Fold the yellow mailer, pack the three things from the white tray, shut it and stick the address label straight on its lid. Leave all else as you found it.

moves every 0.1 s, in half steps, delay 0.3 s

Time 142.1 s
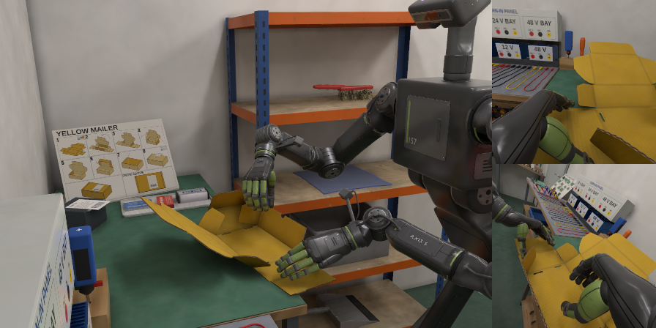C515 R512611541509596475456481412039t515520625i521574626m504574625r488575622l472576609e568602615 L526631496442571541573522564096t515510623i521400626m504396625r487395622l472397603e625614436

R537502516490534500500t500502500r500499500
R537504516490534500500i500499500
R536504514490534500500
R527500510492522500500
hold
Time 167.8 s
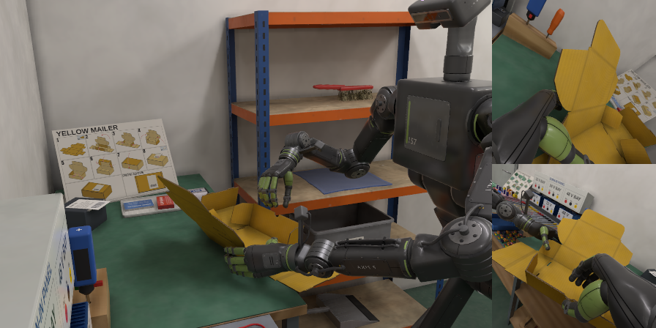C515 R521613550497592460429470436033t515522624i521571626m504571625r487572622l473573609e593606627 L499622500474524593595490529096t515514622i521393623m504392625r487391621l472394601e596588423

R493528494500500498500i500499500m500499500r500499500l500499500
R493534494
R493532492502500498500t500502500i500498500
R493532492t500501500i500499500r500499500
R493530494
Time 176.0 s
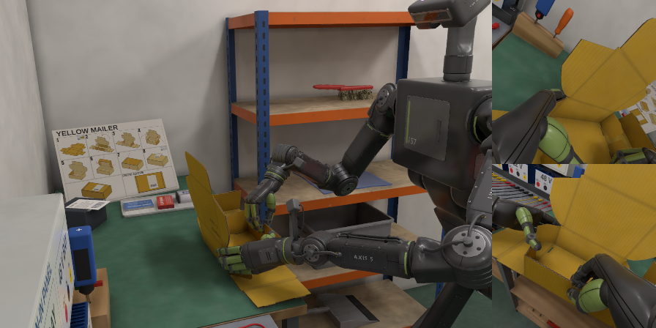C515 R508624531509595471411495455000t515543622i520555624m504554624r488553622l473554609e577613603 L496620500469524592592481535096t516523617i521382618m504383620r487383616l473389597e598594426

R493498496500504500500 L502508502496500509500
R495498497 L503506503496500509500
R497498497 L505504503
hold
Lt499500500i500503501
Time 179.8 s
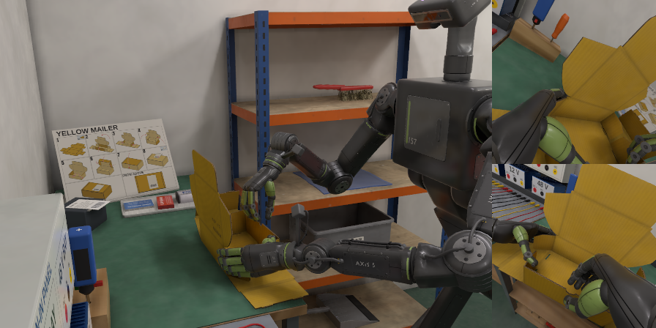C515 R507613532508595471410495457018t515530625i521563626m504563625r488564622l473566609e572611601 L496622501467524591593490536096t518520619i521384618m504386621r487386617l472393600e600597429

R473478549489496532500t500498500i500502500m500502500r500502500l500502500
R469488547488494534500
R468490544488494536500t500498500i500502500m500502500r500502500l500502500
R468492544488494536500 Lr500499500
R468492544488494534500t501498500i500502500m500502500r500502500l500502500
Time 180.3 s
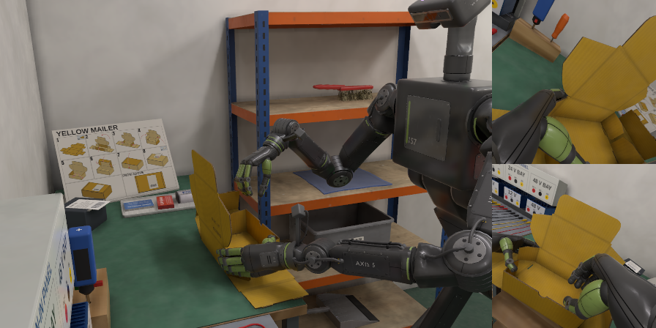C515 R502601545488592463415471455022t515528625i521566626m504566625r488566622l473568609e575608611 L496622501467524591593490536096t518521618i521384618m504386621r487386617l472393601e600597429

R468492544488494534500e532506513
R468494544488494534500t500498500i500502500m500502500r500502500l500502500 Lr500501500
R466494544486496534500
R466492544488496536500t500498500i500502500m500502500r500502499l500502500
R466498544488494536500 Lr500499500
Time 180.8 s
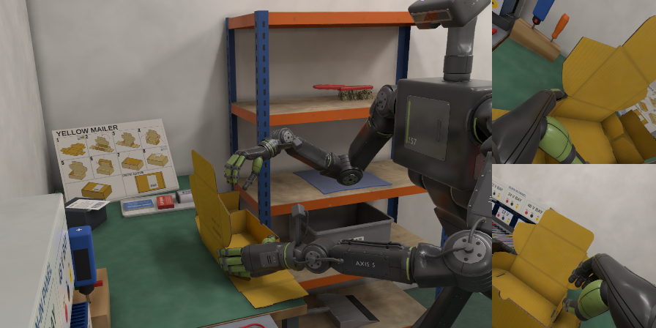C515 R490599558460577451435438456028t515525625i521568626m504568625r488569622l473571609e587610619 L496622501467524591593490536096t518521618i521384618m504386621r487385617l472393601e600597429

R466506544488494534500r500501500
R472526533492496527500
R482552519496498518500
R488568508498500508500
R493570503
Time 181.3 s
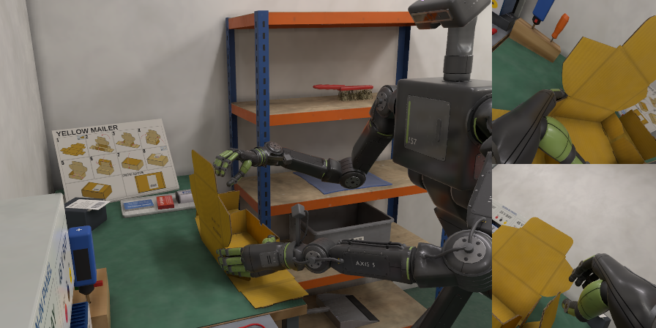C515 R480600570442556441459417462031t515524625i521570626m504570625r488571622l473572609e588613614 L496622501467524591593490536096t518521618i521384618m504386621r487385617l472393601e600597429

R498546500
R500516498
hold
hold
R506514493497498503500t500499500m500501500l500501500
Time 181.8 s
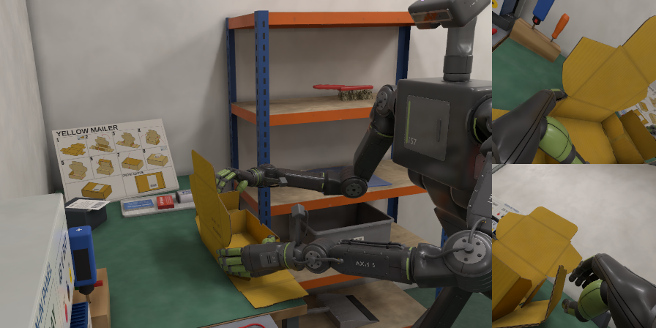C515 R477614571440553440462415463031t515524625i521570626m504570625r488571622l473572609e587616606 L496622501467524591593490536096t518521618i521384618m504386621r487385617l472394601e600598429

R510530484497494505500t500498500i500502500m500502500r500502500l500502500
R513528478497488503500
R511518478498482502500t500497500i500503500m500503500r500503500l500503500
R509504477500474500500t500497500
R507490479504468499500t500497500i500503500m500503500r500503500l500503500
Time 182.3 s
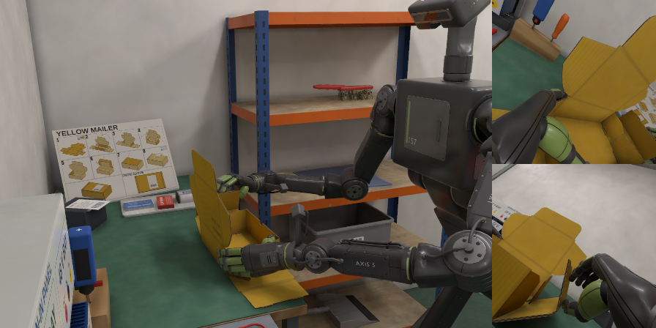C515 R478619569440551438465414463033t515523624i521571626m504571625r488572622l473574609e587617603 L496622501467524591593490536096t518521618i521384618m504386621r487385617l472394601e600598429

R506484481507466497500
R506486483507466495500t500498500m500502500r500502500l500502500
R503488484507468495500
R503488484509468496500t500498500i500501500m500501500r500502500l500502500
R504488482511468496500m500501500
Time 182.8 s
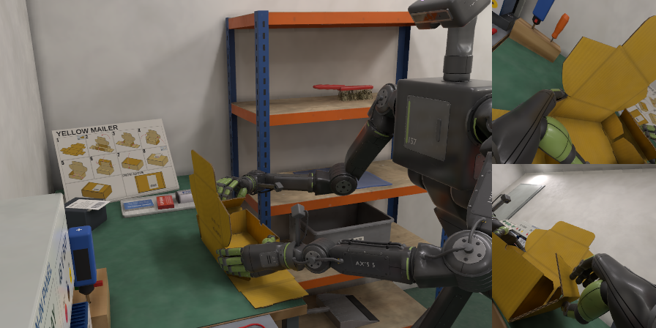C515 R481619562460553425476415453041t515519625i521575626m504575625r488575622l473577609e578613604 L496622501467524591593490536096t518521618i521384618m504386621r487385617l472394601e600598429

R504490482515470497500t501498500i500502500m500502500
R506492483517470498500
R507492479519472498500t501498500r500501500l500502500
R507494479520474500500
R507494479522474501500t500498500i500501500m500501500r500502500
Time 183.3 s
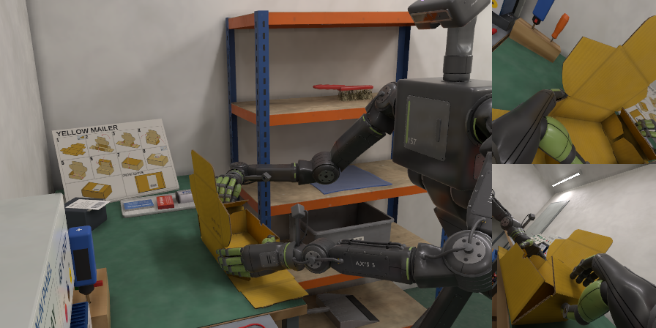C515 R482617558485562423490422439046t515516624i521577626m504577625r487577622l473579609e564603606 L496622501467524591593490536096t518521618i521384618m504386621r487385617l472394601e600598429

R505494479523474499500
R505494477523474499500t500498500i500502500m500502500r500502500l499501500
R507494477522474501500
R507494479522476501500
R505494487514486501500l500501500
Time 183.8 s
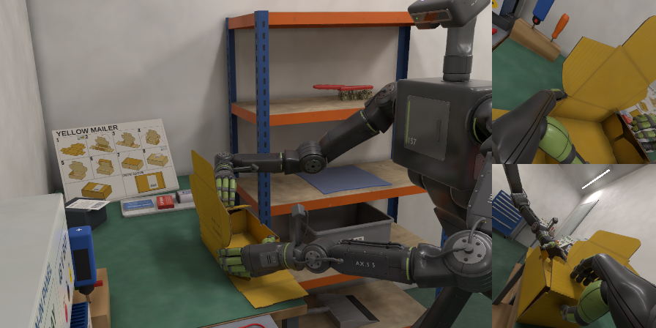C515 R484617553504576436507436424050t515513625i521579626m504579625r487579622l473581609e552593602 L496622501467524591593490536096t518521618i521384618m504386621r487385617l472394601e600598429

Rt500501500
R504496499500500500500t500502500 Lr500501500
Rt500503500
R505498497502500500500t500501500i500502500m500502500r500502500l500501500
R506500489514498503500
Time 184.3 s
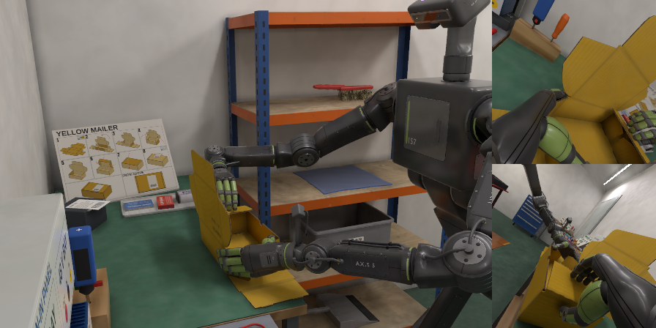C515 R485616550512584447518446418053t515511625i521580626m504580625r487580622l472583609e545586598 L496622501467524591593490536096t518521618i521384618m504386621r487385617l472394601e600598429

R510500482527496506500i500502500m500502500r500503500l500502500
R510504482535496510500t500500499m500502500
R510508484535496510500m501500500r500500499
R507510487533498507500t501501500r500499500l500499500
R506514491529500506500i500496500m500495500r500495500l500495500
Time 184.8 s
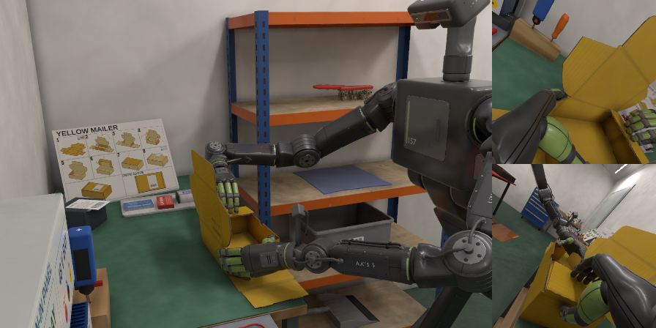C515 R486617548510591460522459412055t515511625i521582626m504582625r487582622l472584609e546586598 L496622501467524591593490536096t518521618i521384618m504386621r487386617l472394601e600598429

R502518498518500504500t501516499i500493499m500496499r500494500l500494500
R501518504t502530495i499486498m500493499
R502510502t502530494i499487498r500498500
Rt502527493i499486497m500489498r500498500l500498500
Rt501515497i500491499m500493499r500493500l500493500
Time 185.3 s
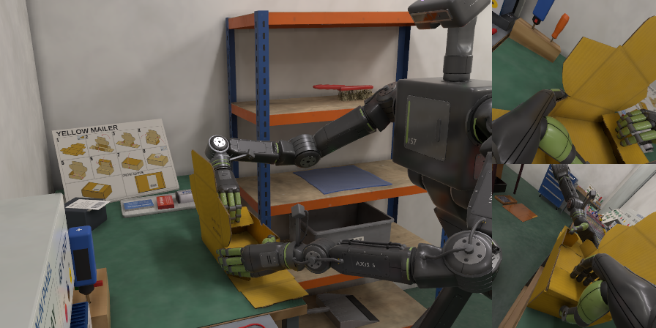C515 R486622548505598483524483405049t515515624i521577625m504580625r487578621l473580609e546586598 L496622501467524591593490536096t518521618i521384618m504386621r487386617l472394601e600598429

Rt499506500i500495500r500492500l500491500
Rt499502501i501500501m500500501r500493500
Rt498499500i500502500m500501501
Rt498499500i500503500m500502501
Rt498498500r500499500
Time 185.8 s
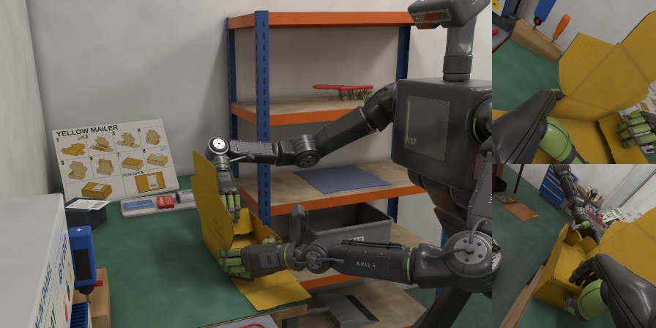C515 R486623548505598483524483405024t516529623i521567624m504570624r487570621l473572609e546586598 L496622500467525591593490537096t518521618i521383618m504386621r487386617l472393600e600598429

Rt500502500i500500501m500499501l500498500
Rt500502500
Rt501502500m500499500l500498500
R502502500502500500500t500501500i500501500
R502508502508498502500t500499500m500501500r500501500l500502500
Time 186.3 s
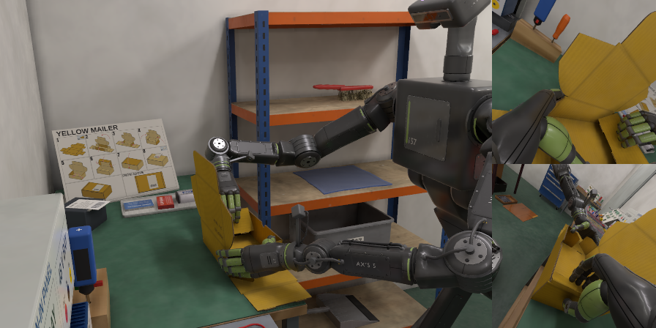C515 R486622547505598483525482405030t515525624i521569625m504571625r487569622l473569609e546586598 L496622500467524591593490536096t518521618i521383618m504386621r487386617l472393600e600598429

R503512503511498505500t500504500i500497500m500499500r500499500l500498500
R503514503511498505500t501515496i500491498m500496499r500498499
R503518503512498503500t503529491i500484496m500491498r500496499
R502522502508500502500t505539482i499479492m500489496r501494498
R502524500506500501500i499482493m500491497
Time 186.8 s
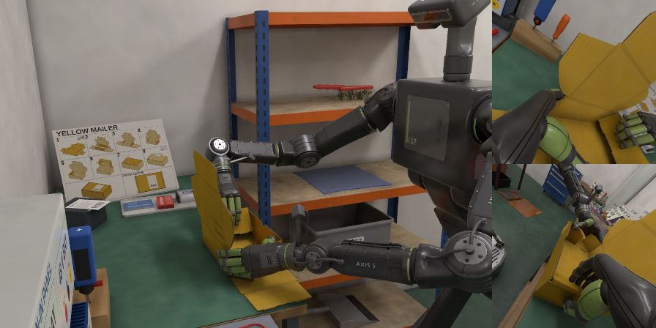C515 R486624548503599489526488404029t515525624i521568625m504571625r487569622l473568609e546587598 L496622500467524591593490536096t518521618i521383618m504386621r487386617l472393600e600598429

R502528498506500501500t504531485i499481492m500491497r500496499l500497500
R502530498506498499500i500482494r500497500
R503528497i500483494
Rr500498500l500497499
Rr500497500
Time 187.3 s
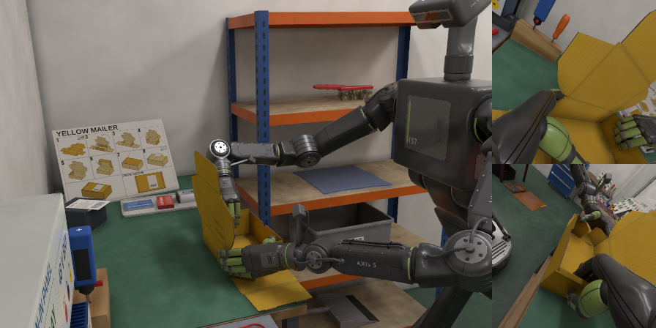C515 R486628550500600495527496404005t515540620i520559623m504562623r488564620l473566609e546586597 L496622500467525591593490536096t518521618i521383618m504386621r487386617l472392600e600597429

R502524498
R502522498500498500500
Rt505527486r500496499
R502522498502500498500
hold
hold
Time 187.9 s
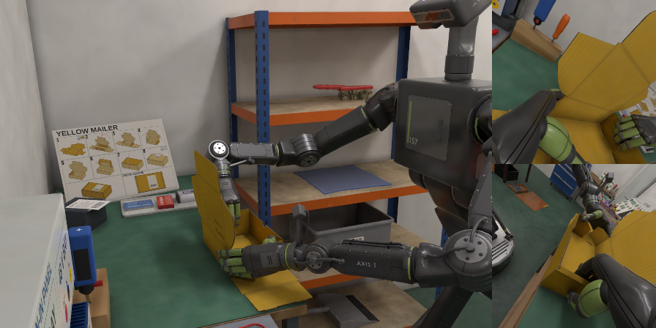C515 R485629550500600496528496404003t515540620i520558623m504560622r488562621l473564609e545586596 L496622500467524591593490536096t518521618i521383618m504386621r487386617l472392600e600597429

R505518497
R505514497
R505510497t504525487i500487495m500497499
R505506497498500500500t503522490i500489496
R504494499489500495500t503518493i500491497m500499500r500498500l500499500
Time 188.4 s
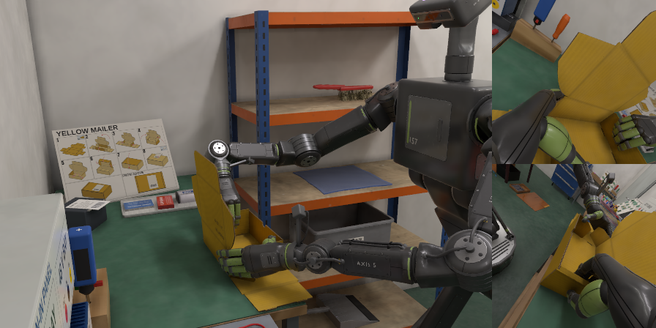C515 R485628550501600497529497404003t515540620i520558623m504560622r487562621l473564609e545586596 L496622500467524591593490536096t518521618i521383618m504386621r487386617l472392600e600597429

R504482501477502493500t502512495i500494498
R502472500471502492500t501504498i500498499m500499499r500499500l500499500
R502468500471502494500t500501499i500499499m500499499r500499499l500499500
R502474498480502498500
Rt500503499
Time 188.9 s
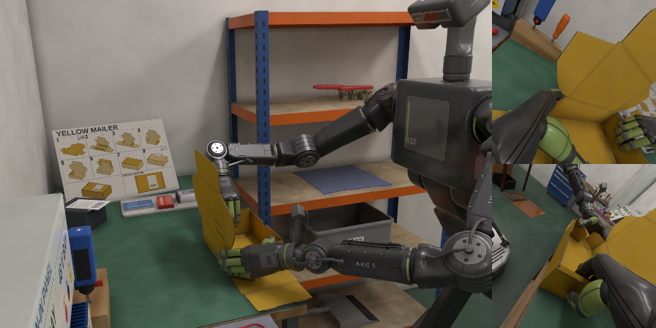C515 R486627550505599486528485405005t516540621i521559624m504561623r487563621l473565609e545586597 L495622500467524591593490536096t518521618i521384618m504386621r487386617l472393600e600598429

Rt500497503i500505502m500504503r500501501l500499500
R500496500500500500500t500503501i500502501m500503502
Rt501510498i500498500m500501501
Rt501511497r500497499
Rt501507498i500497500m500498500
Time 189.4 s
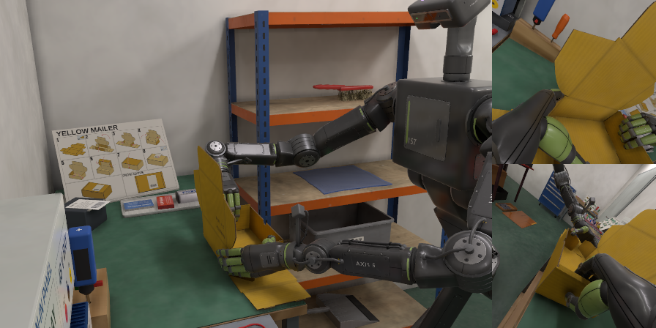C515 R486623550507597475528474407015t515532624i521562625m504564625r487564622l473566610e545585597 L496622500467524591593490536096t518521618i521384618m504386621r487386617l472393601e600598429

Rt500503499i500499500m500499500
Rt500501500i500501501m500500501r500499500
R503500497502500500500i500501500l500499500
R503508497508498502500t500501500i500500499m500500499r501500500l500500499
R501514496513496505500t500499500i500501500m500499500r501499499l500498500
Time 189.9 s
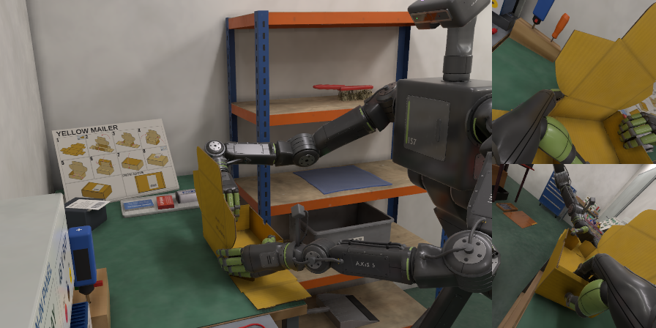C515 R486623550507597476528474407012t515534623i521560625m504562625r487563622l473566610e545585597 L496622500467524591593490536096t518521618i521384618m504386621r487386617l472393601e600597429

R501518496515496505500t500499500i500501501r500498499 Lr500499500
R503514497513496505500t500503500i500502501m500501501r500499500l500495500
Rt501509498i500498499m500499499
Rt501514496i500496498m500498498 Lr500501500
Rt501513496r500498499l500499500
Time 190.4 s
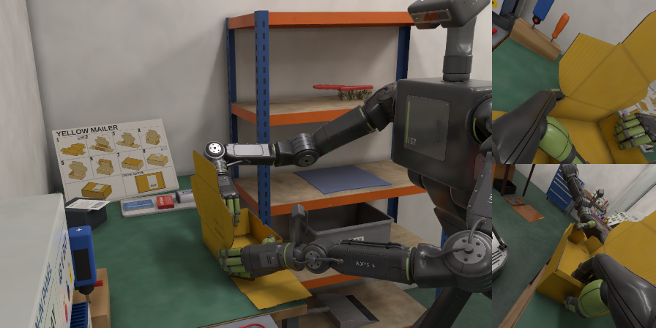C515 R485627550505599486532485406017t515530624i521563625m504563625r487563622l473564609e544585595 L496622500467524591593490536096t518521618i521384618m504386621r487385617l472393601e600598429

Rt502516495i499495499m500497499r500497499
Rl500498500 Lr500499500
R503498495
Ri500495499m500497500l500497499
Rt501514495 Lr500501500
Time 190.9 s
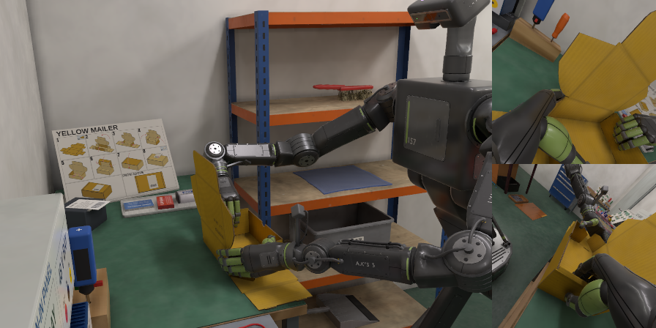C515 R485628550504599487532486406009t515536623i521559624m504561624r487562621l473562609e544585596 L496622501467525591593490536096t518521618i521384618m504386621r487386617l472393601e600598429

hold
hold
hold
R503500497
R503502497t502522492i500493497m501496498r500498499
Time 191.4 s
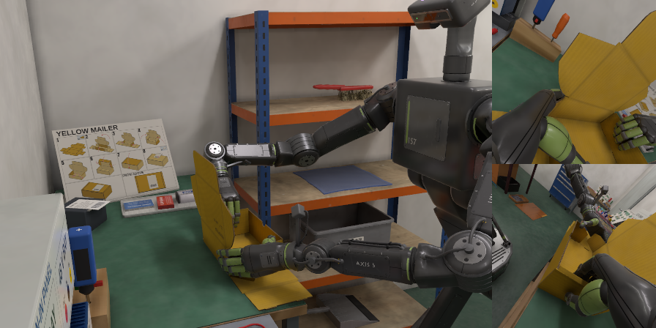C515 R485628550504599487532487406008t515536623i521558624m504560624r488561621l473561609e544585595 L496622500467525591593490536096t518521618i521384618m504386621r487386617l472393601e600598429

Rt503526489i500490496m501495497r500497499
Rt503527488i499489495m501494497
Rm500494498l501497499
Ri499490496
Rt503525489
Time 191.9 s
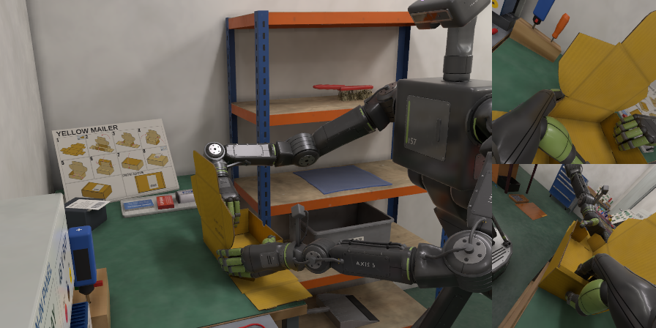C515 R485628550504599487532487406005t515538623i521557624m504559624r487560621l473561609e544585595 L496622500467525591593490536096t518521618i521384618m504386621r487386617l472393601e600598429

R503500495
Rm500494497r501497499 L502498498
L502492490503500495500
L504484480505500489500r500499500
L512480462504500493500t499501499m500497498r500497498l500493495
L522478445r500498499l501495496
L528478438l500495496
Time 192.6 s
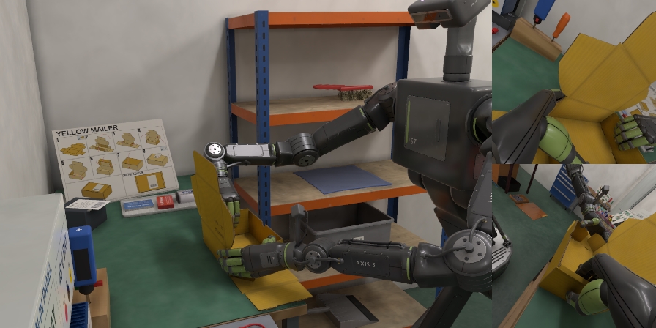C515 R485628550504599487532487406004t515539623i521557624m504558624r488560621l473561609e544585595 L496622500468524591592487536096t517521618i521384618m504386621r487386617l472393601e600596428

L530474437497502497500t500497502i500503502m500503502r500503502l500501500
Rt502522490i500488496m501493497l500498500 L534458436489502495500t499493503i500503501m500503501
L539446441481500494500t500496503i500504503m500504503r500504503l499503502
L544452469473500500500i500504503m500505503r500504503
L540460494467498509500t500498502r500505503l499502501
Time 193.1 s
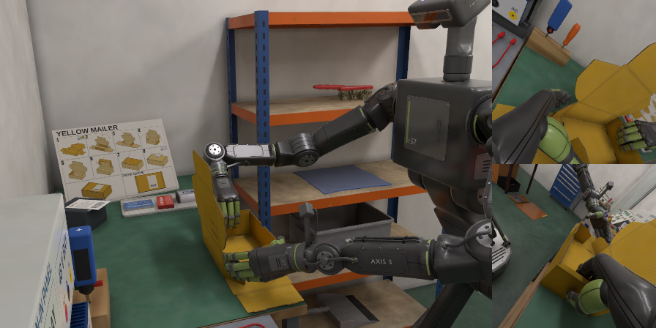C515 R485628550504599487532486406003t516540623i521558624m504559624r488560621l473560609e544585595 L501617485469525592592483536096t516521618i521385619m504384620r487384616l473390598e604584414

L534472514466498515500t500495502i500505503m500505503r500505502
L529478525467498519500t500489503i500507503m500503501r500506502l499501501
L526484532469498520500t500495502i500505502m500505501r500504501
Rt501522490i499488495l501497500 L525486536469498520500t500492502i500505502m500502500r500505500l499501500
L524488542469498520500t500480504i500510503m500506501
